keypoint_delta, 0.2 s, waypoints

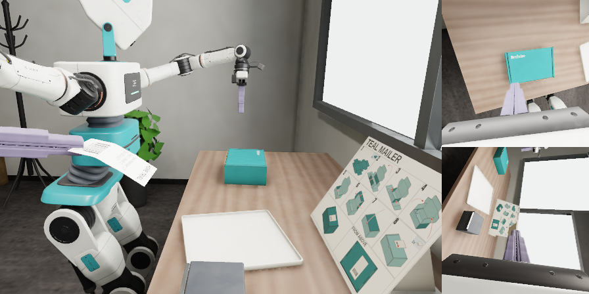R -207 116 435, 84 18 51, 22 -98 0, 0. L 93 207 1432, -1 99 -17, -7 -17 -98, 0. Base. Camera 1249, 0 26 97, 100 -1 0

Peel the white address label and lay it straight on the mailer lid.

R500489500500498500500498500 L500500499500500496501501506 B500500500
